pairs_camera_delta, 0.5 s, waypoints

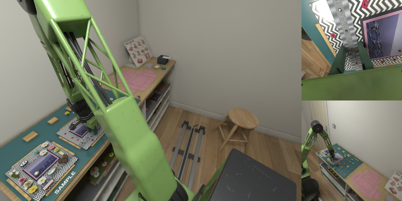R -350 197 790, 0 78 63, -90 -27 34, 33. Base. Camera 671, 0 -78 -63

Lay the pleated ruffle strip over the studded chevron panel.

position x=+0 y=+0 z=+0 grip=+15 | base forward=+0 left=+0 turn_left=+0.0
